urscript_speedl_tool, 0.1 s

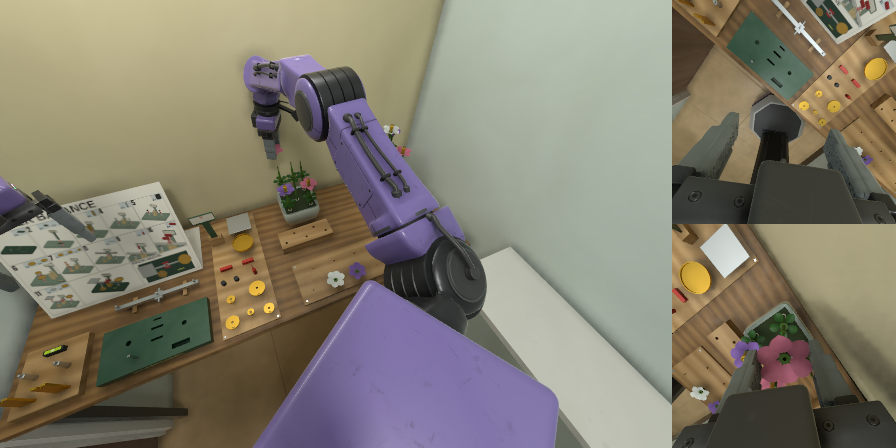R -197 460 654, -8 100 1, 4 -1 100, 53. L -443 325 190, 0 100 0, 57 0 82, 94. Base. Head -55 52. Camera 729, 0 79 61, 100 0 0

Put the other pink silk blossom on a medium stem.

speedl(in_tool([-0.001, 0.003, 0.099, 0.00, 0.00, 0.00]), a=5) # right
rq_move(128) # right
speedl(in_tool([0.000, 0.000, 0.000, 0.00, 0.00, 0.00]), a=5) # left
rq_move(0) # left
set_base([0.000, 0.000, 0.00])
set_head([0.00, 0.00])
